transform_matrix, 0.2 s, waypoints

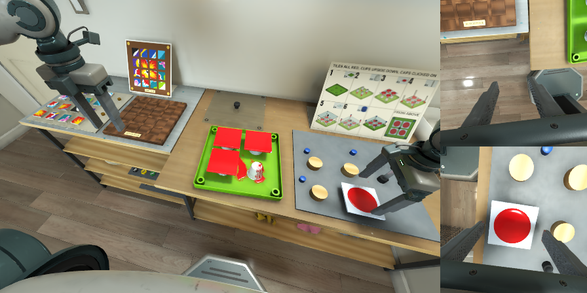R 439 -412 90, 0 1 -100, 100 -7 0, 116. L 430 387 258, 0 0 -100, 0 -100 0, 60. Base. Camera 129 12 587, 64 11 -76, 17 -99 0
right matrix: 0.067 0.998 -0.001 0.439 0.998 -0.067 0.007 -0.412 0.007 -0.001 -1.000 0.090; gripper: 0.116
left matrix: 1.000 -0.002 0.002 0.430 -0.002 -1.000 -0.002 0.387 0.002 0.002 -1.000 0.258; gripper: 0.060
base: 0.000 0.000 0.000

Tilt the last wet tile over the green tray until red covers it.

right matrix: 0.072 0.997 -0.003 0.437 0.997 -0.072 -0.005 -0.417 -0.005 -0.003 -1.000 0.085
left matrix: 1.000 -0.002 0.001 0.431 -0.002 -1.000 -0.002 0.388 0.001 0.002 -1.000 0.258
